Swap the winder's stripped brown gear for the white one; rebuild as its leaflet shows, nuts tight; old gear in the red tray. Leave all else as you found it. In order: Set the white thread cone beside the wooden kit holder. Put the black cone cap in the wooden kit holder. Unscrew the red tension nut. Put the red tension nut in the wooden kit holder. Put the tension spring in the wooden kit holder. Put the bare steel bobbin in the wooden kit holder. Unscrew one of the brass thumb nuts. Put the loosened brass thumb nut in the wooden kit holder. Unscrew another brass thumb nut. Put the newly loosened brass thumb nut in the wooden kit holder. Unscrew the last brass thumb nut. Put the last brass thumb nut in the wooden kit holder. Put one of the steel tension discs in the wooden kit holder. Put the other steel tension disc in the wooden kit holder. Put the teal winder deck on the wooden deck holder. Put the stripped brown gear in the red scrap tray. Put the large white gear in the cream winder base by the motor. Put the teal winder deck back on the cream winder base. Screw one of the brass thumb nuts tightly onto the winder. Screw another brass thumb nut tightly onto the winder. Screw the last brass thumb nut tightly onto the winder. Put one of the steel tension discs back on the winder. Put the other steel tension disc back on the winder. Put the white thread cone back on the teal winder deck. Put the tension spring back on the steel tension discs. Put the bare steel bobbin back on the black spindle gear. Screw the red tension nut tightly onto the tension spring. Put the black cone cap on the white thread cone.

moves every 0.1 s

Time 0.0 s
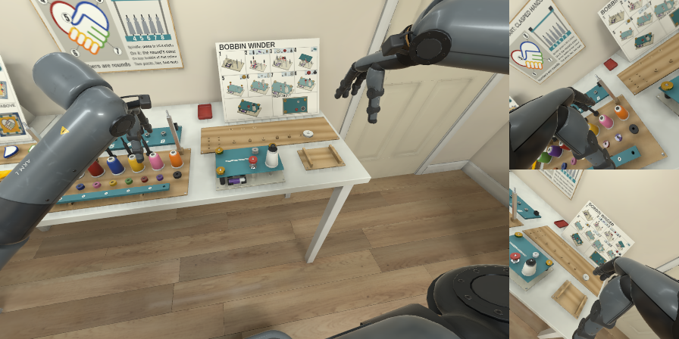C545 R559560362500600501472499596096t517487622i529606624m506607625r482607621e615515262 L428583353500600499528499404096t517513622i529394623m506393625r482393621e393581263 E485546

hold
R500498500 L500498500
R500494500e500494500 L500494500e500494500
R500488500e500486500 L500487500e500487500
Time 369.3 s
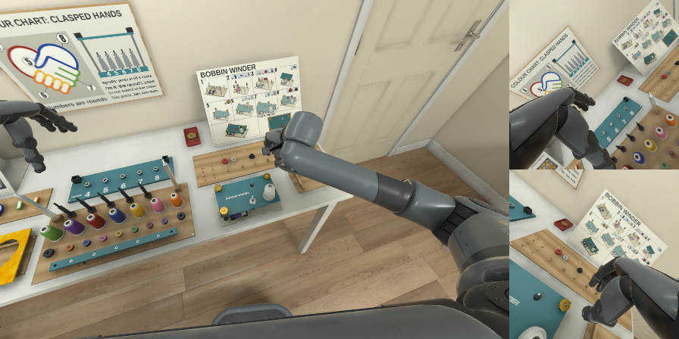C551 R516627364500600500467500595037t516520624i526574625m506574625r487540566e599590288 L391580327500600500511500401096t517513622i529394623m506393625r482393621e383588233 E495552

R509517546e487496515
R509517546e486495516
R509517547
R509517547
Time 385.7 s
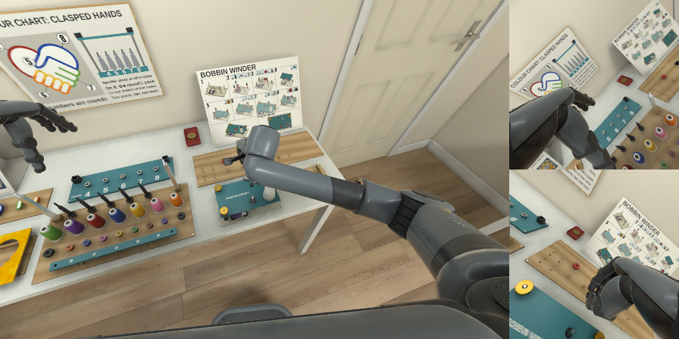C551 R494633359499600501468499595010t517536622i525563624m506561624r486542556e582595296 L391580327500600500511500401096t517513622i529394623m506393625r482393621e383588233 E495552

R522495463
R515507475
R507518487
R502515495
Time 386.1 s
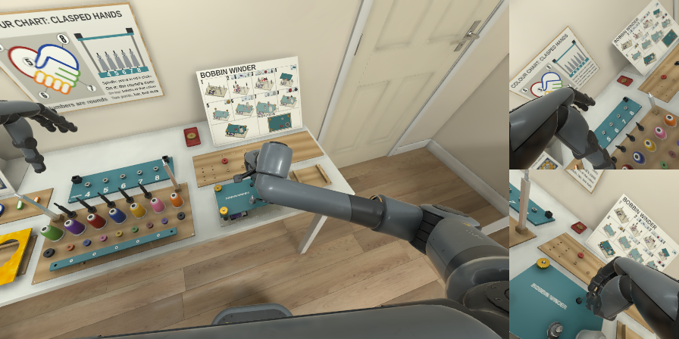C551 R499637349499600501468499595010t517536622i525563624m506561624r486542556e590597289 L391580327500600500511500401096t517513622i529394623m506393625r482393621e383588233 E495552

hold
hold
hold
hold
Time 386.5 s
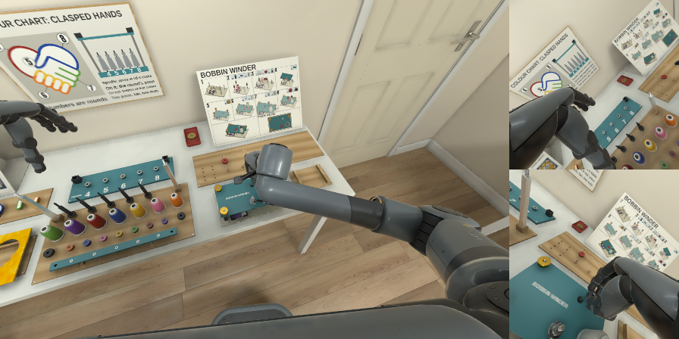C551 R499637349500600500468500595010t517536622i525563624m506561624r486542556e590598288 L391580327500600500511500401096t517513622i529394623m506393625r482393621e383588233 E495552

hold
hold
R497503498
R495505496t502523490m500486493
R496506497
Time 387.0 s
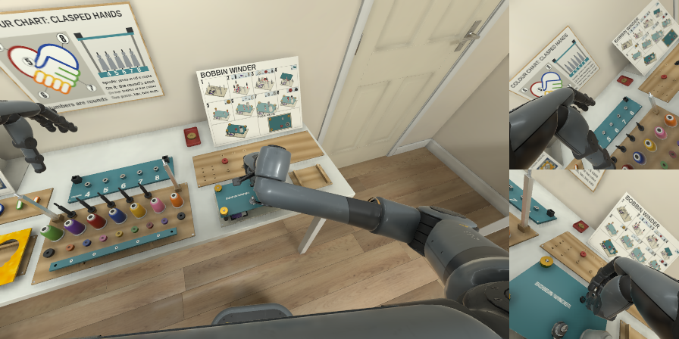C551 R498639348500600500468500595010t517536622i525563624m506561624r486542556e590598288 L391580327500600500511500401096t517513622i529394623m506393625r482393621e383588233 E495552

R498507499
R500507500
R500506500
hold
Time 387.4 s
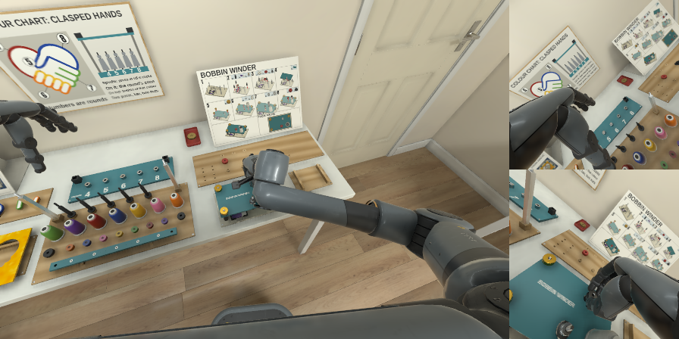C551 R498641348500600500468500595010t517536622i525563624m506561624r486542556e589599287 L391580327500600500511500401096t517513622i529394623m506393625r482393621e383588233 E495552

hold
hold
R501503500
R501506500
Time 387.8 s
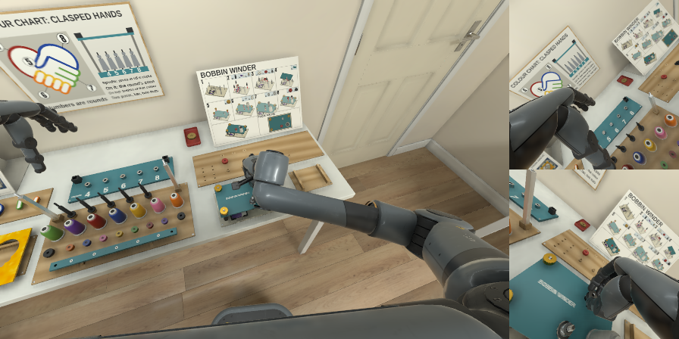C551 R498642348500600500468500595010t517536622i525563624m506561624r486542556e589600287 L391580327500600500511500401096t517513622i529394623m506393625r482393621e383588233 E495552

R500507500
R500506499
hold
hold
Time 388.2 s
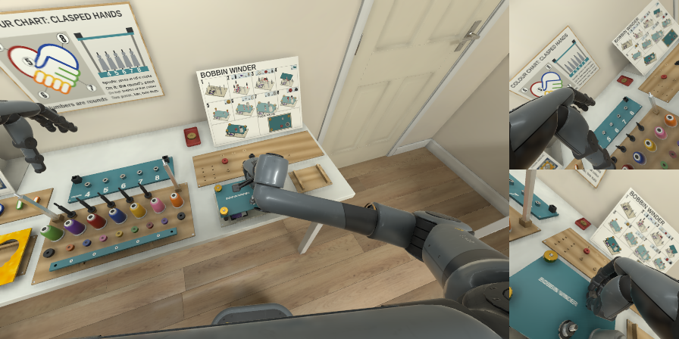C551 R498644348500600500468499595010t517536622i525563624m506561624r486542556e589600286 L391580327500600500511500401096t517513622i529394623m506393625r482393621e383588233 E495552

Rt502518493i499489496m500489495
Rt500506498i500496499m500496498
Rt500499500i500501500m500501500
Rt500499500i500501500m500501500
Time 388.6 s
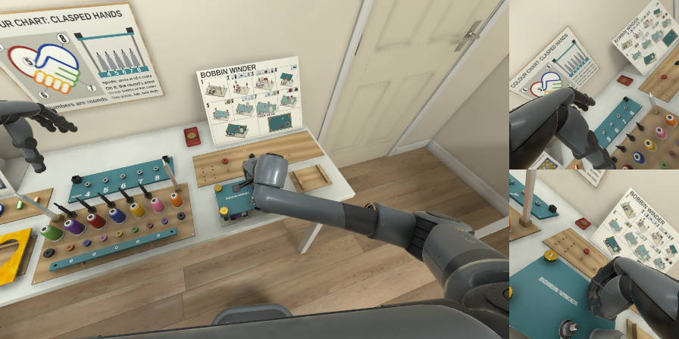C551 R498644348500600500468500595012t516534623i525564624m506562624r486542556e589600286 L391580327500600500511500401096t517513622i529394623m506393625r482393621e383588233 E495552

R500501500t500499500i500502500m500502500
Rt500498500i500502500m500502500
Rt500493500i501506500m500506500r500499502
Rt500489500i501509500m500510500r500499505
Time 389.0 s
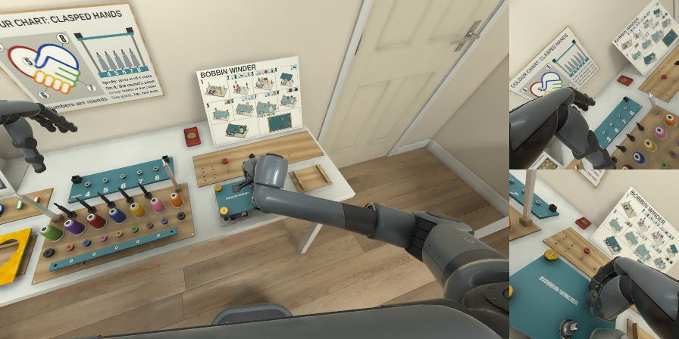C551 R498645348500600500468500595019t516531623i525567624m506565624r487542557e589600286 L391580327500600500511500401096t517513622i529394623m506393625r482393621e383588233 E495552

Ri501506500m500507500r500499505
Rt500495500i500502500r500499506
R500498500t500498501r500499505
R500489500r500499504
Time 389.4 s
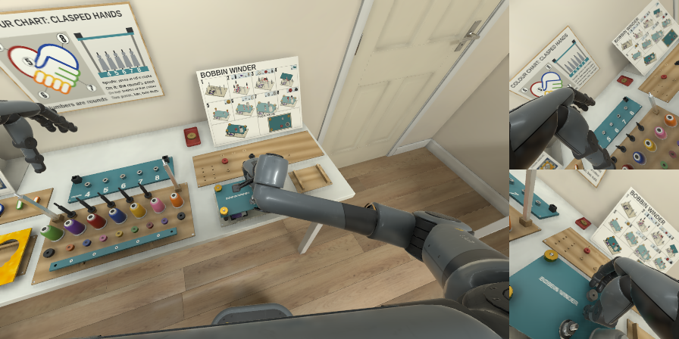C551 R498644348500600500468500595034t516522623i526573624m506572624r487540564e589600286 L391580327500600500511500401096t517513622i529394623m506393625r482393621e383588233 E495552

R500479500r500500503
R498472502e501490510
R495471507500499500500
R486482519500495500500
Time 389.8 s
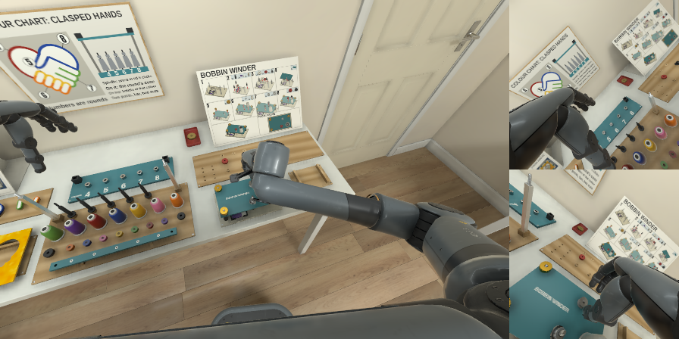C551 R497634350499600500467499594034t516522624i526572624m506572624r487540567e589597290 L391580327500600500511500401096t517513622i529394623m506393625r482393621e383588233 E495552

R476496530500491500500
R471505538500489500500
R469511541500488500500
R468513541500488501500
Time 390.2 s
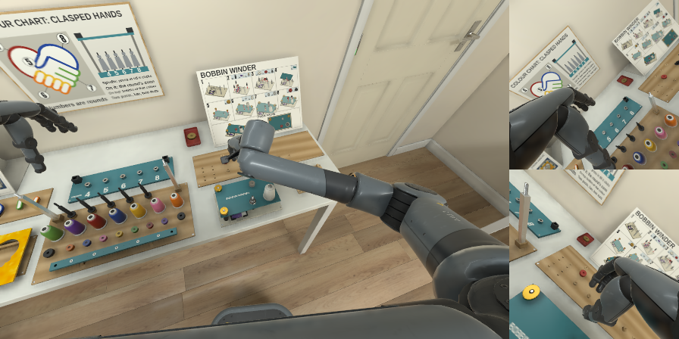C551 R485635364500600499453500588034t516522624i526572624m506572624r487540567e576593300 L392580327500600500511500401096t517513622i529394623m506393625r482393621e383588233 E495552

R469513540500488501500
R471516538501489501500
R475519533501490501500
R483524522501494500500
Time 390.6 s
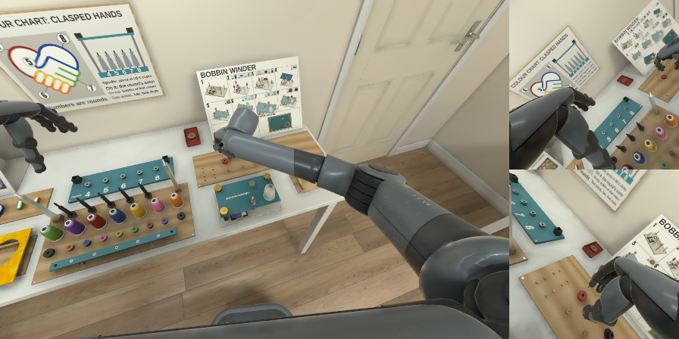C551 R472642380500600499438501579034t516522624i526572624m506572624r487540567e559588307 L392580327500600500511500401096t517513622i529394623m506393625r482393621e383588233 E495552

R492525511
R498516503
R501506500501500501500
hold
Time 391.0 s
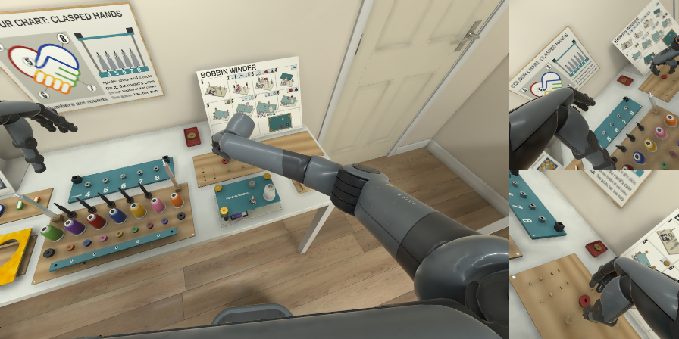C551 R469649383499600499437500578034t516522624i526572624m506572624r487540567e553589306 L391580327500600500511500401096t517513622i529394623m506393625r482393621e383588233 E495552

hold
hold
R499504501500507500500
R499509501500513500500
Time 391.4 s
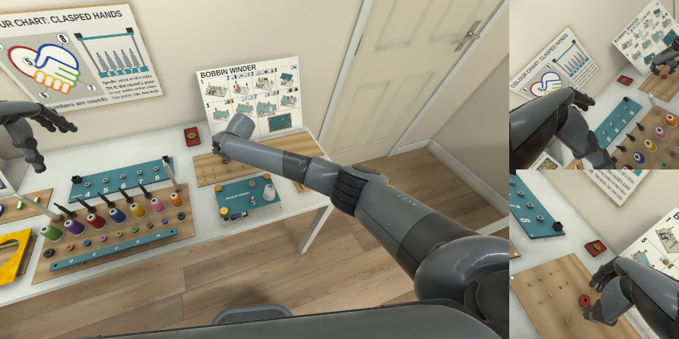C551 R469649384499600499440500580034t516522624i526572624m506572624r487540567e552590306 L391580327500600500511500401096t517513622i529394623m506393625r482393621e383588233 E495552

R500513500501512500500e492506497
R500514500501508500500
R500513501500504500500
R500511500
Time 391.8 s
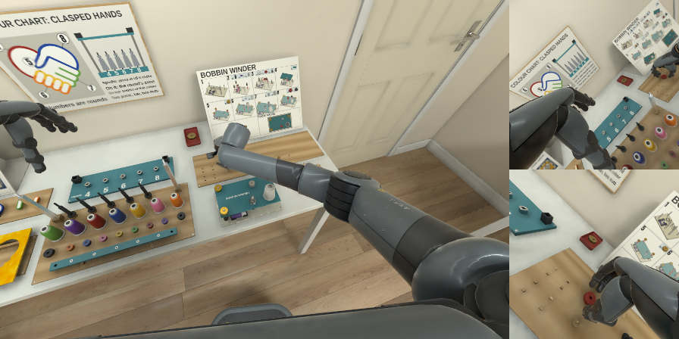C551 R469655384499600500452500587034t516522624i526572624m506572624r487540567e549592304 L391580327500600500511500401096t517513622i529394623m506393625r482393621e383588233 E495552

R500506500
hold
hold
Rt501503500i500498500m500498500
Rt501505500i499492500m500492500
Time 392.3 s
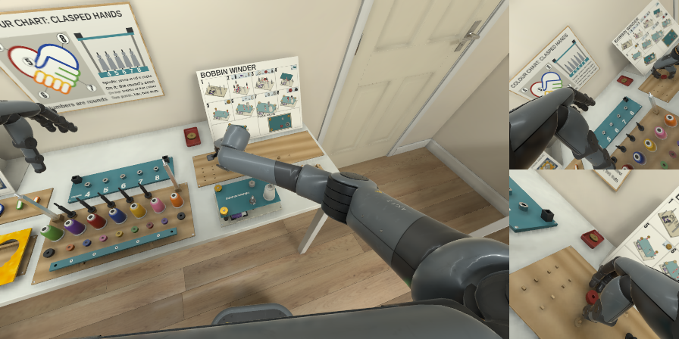C551 R469657384499600500452500587033t516522624i526572624m506572624r487540567e548592304 L391580327500600500511500401096t517513622i529394623m506393625r482393621e383588233 E495552

Rt500505500i499490500m500490500
Rt500505500i500496500m500496500
Rt500504500i500497500m500497500
Rt501506498i500497499m500497499
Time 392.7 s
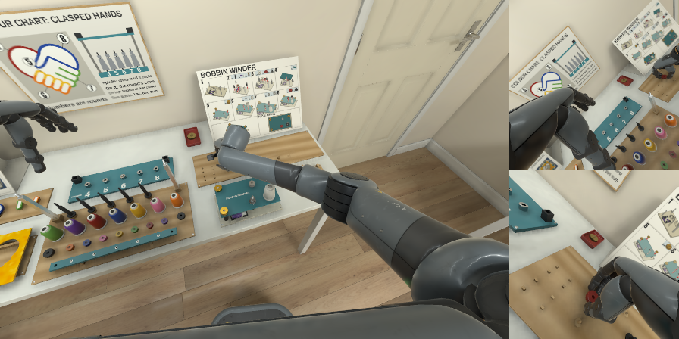C551 R469657384499600500451500587021t517528624i525565625m506565624r487540567e548592304 L391580327500600500511500401096t517513622i529394623m506393625r482393621e383588233 E495552

Rt502521493i499488497m500489496r500500497
Rt504534485i499482493m500483492
Rt504533485i499482493m500483492r500500497
Rt504531487r500500497
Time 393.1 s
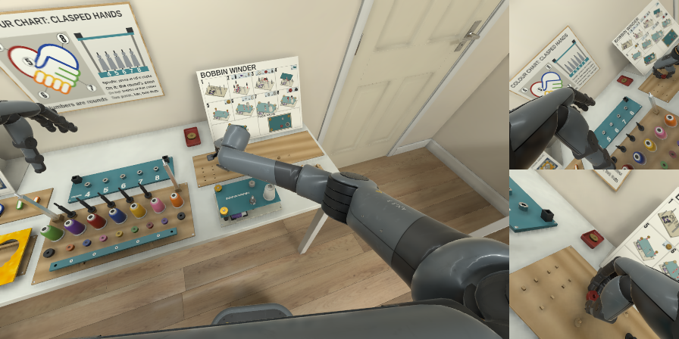C551 R469657384499600500451500587015t516531622i525562624m506563624r487541564e548592304 L391580327500600500511500401096t517513622i529394623m506393625r482393621e383588233 E495552

Rt504529488i499484494m500484493r500500497
Rt504526490i499485495m500485494r500500497
Rt503522492i499488496m500488495r500500497
R500498499t503518494i499490497m500490496
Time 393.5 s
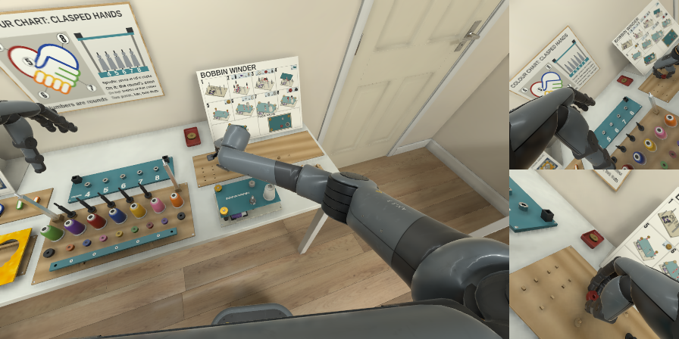C551 R469657384499600500451500587015t516531623i525562624m506563624r487541561e548592304 L391580327500600500511500401096t517513622i529394623m506393625r482393621e383588233 E495552

R500491499t502515496i499492498m500492497r500501497
R501481499t502513496
R505472493t502512497i499493498m500493497
R510467484500501500500t502511497r500501499
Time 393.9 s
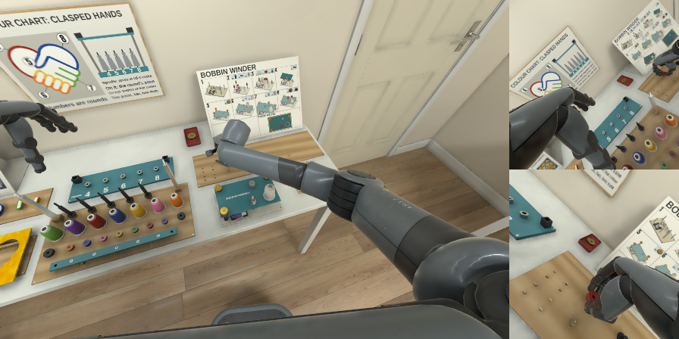C551 R470649382499600500451500587016t517530623i525562625m506563624r487542557e553591305 L392580327500600500511500401096t517513622i529394623m506393625r482393621e383588233 E495552

R517471472500503500500t502512497
R522477462499504500500t501514496m500493497r500501499e540507490
R525481457499505499500t501516495i499492497m500492497e540507487
R526482456499505499500e537507485
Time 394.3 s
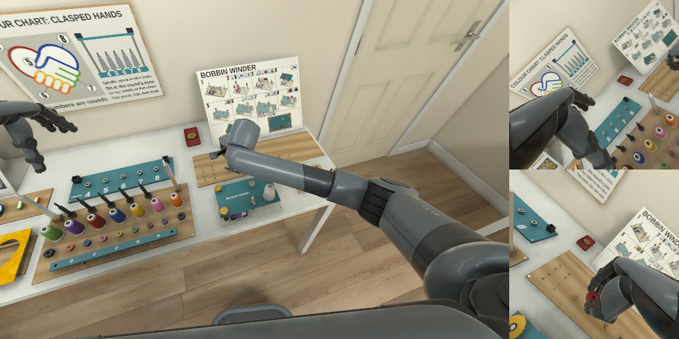C551 R479638368499600501457499590016t517529623i525562624m506562624r486543556e570594301 L391580327500600500511500401096t517513622i529394623m506393625r482393621e383588233 E495552

R525482456499504500500t502517495
R525481457499504500500t503518494i499491497m500491496
R526482457499504499500t503519494m500490496
R525483457499504499500
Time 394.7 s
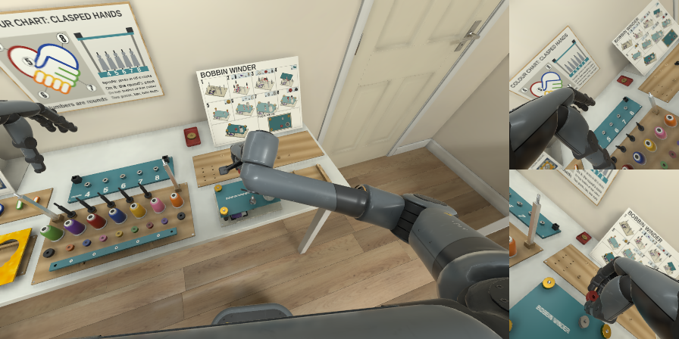C551 R491629349499600501462499593016t517530623i525562624m506562624r486543556e584597293 L391580327500600500511500401096t517513622i529394623m506393625r482393621e383588233 E495552

R524490458499505499500t502520494i499490497
R522499461499504499500e523502479
R514513475e516502483
R506523490499501500500t502518494e507504488
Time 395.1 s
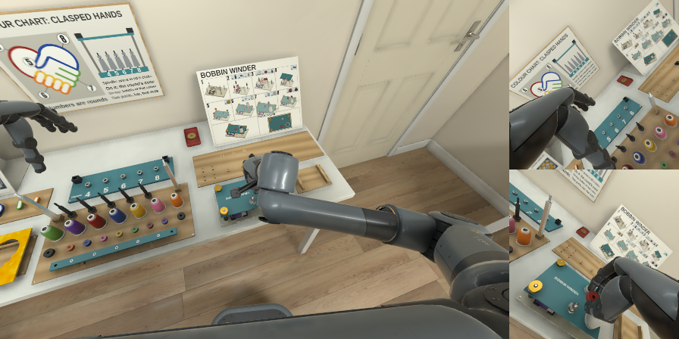C551 R500629334499600501467499594016t516530623i525562624m506562624r486543556e594598285 L391580327500600500511500401096t517513622i529394623m506393625r482393621e383588233 E495552

R501518498t502517495i499491497m500491496
R500506500t502516495i499492497
Rm500492497
Rt502515496i499492498
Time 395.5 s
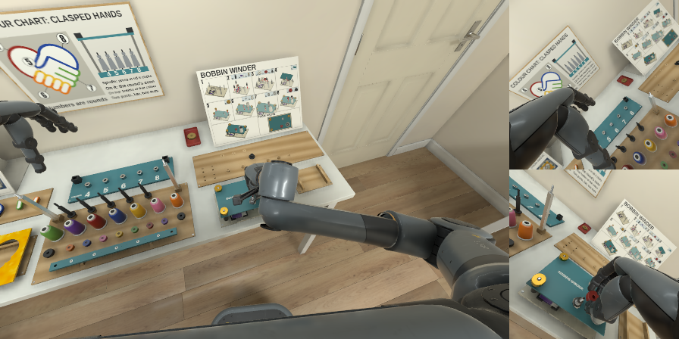C551 R500633333499600500468499595016t516530623i525562624m506562624r486543556e595599282 L392581327500600499511499401096t517513622i529394623m506393625r482393621e383588233 E495552

hold
Rt503516495m500491496
hold
Rt502515496m500492497
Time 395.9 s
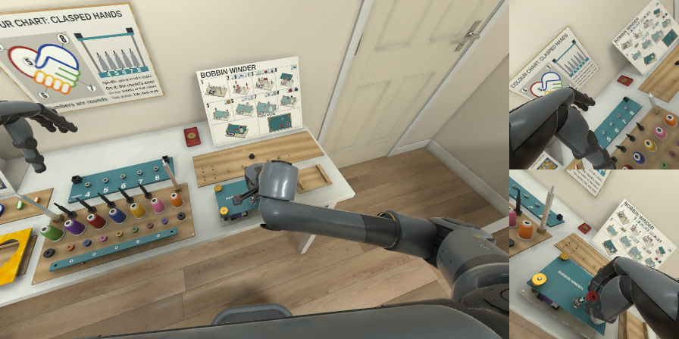C551 R500633334499600500468500595016t517529623i525562625m506562624r486543556e595599283 L391580327500600500511500401096t517513622i529394623m506393625r482393621e383588233 E495552

Rt501514496i499493497m500493497
hold
R500501500t501513496
R497503499t502515496i499492498m500492497
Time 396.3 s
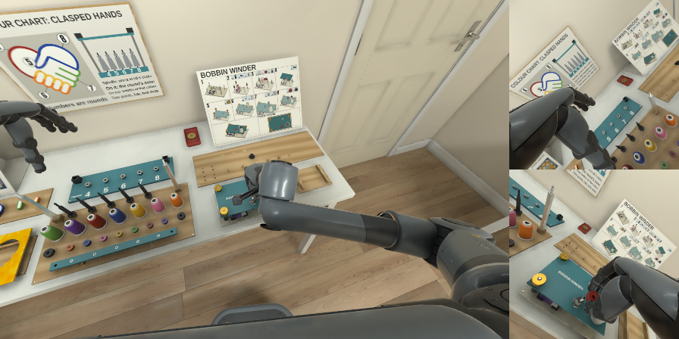C551 R500633334499600500468499595016t517529623i525562624m506562624r486543556e595599283 L391580327500600500511500401096t517513622i529394623m506393625r482393621e383588233 E495552

R493505498t502518494i499491497m500491496
R495506498t502520494i499490497m500490496
R498506500t502519494m500491496
R500506500i499491497
